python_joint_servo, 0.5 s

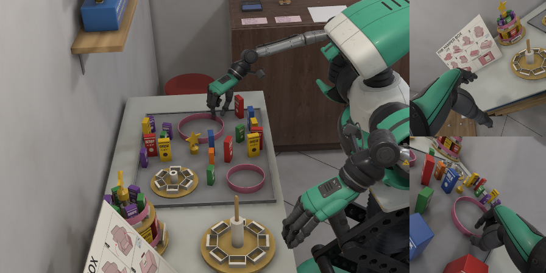R joints 105 114 -105 118 109 -35 -32, 424 -428 47, 20 11 -97, 90 37 22, 8, tips 15 30 124, 16 63 126, 6 43 75, -10 40 66, -21 39 59. L joints 102 112 -54 132 101 -83 24, 351 382 260, 0 0 -100, -100 0 0, 96, tips 15 12 123, 21 -106 124, 4 -106 125, -13 -107 122, -28 -104 102. Torso joints 190. Base. Camera 632 1090 1009, -8 -82 -57, -99 14 -6
right.servo_j([1.834, 1.990, -1.831, 2.062, 1.895, -0.615, -0.556])
right.gripper.move(0.008)
right.move_thumb(0.015, 0.030, 0.124)
right.move_index(0.016, 0.063, 0.126)
right.move_middle(0.006, 0.043, 0.075)
right.move_ring(-0.010, 0.040, 0.066)
right.move_little(-0.021, 0.039, 0.059)
left.servo_j([1.772, 1.957, -0.944, 2.309, 1.755, -1.443, 0.411])
left.gripper.move(0.096)
left.move_thumb(0.015, 0.012, 0.123)
left.move_index(0.021, -0.106, 0.124)
left.move_middle(0.004, -0.106, 0.125)
left.move_ring(-0.013, -0.107, 0.122)
left.move_little(-0.028, -0.104, 0.102)
torso.move(0.190)
base.move(0.000, 0.000, 0.000)

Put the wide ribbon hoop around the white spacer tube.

right.servo_j([1.829, 1.974, -1.888, 2.043, 1.904, -0.564, -0.594])
right.gripper.move(0.006)
right.move_thumb(0.015, 0.031, 0.124)
right.move_index(0.016, 0.060, 0.125)
left.servo_j([1.771, 1.957, -0.947, 2.310, 1.753, -1.440, 0.411])
torso.move(0.191)
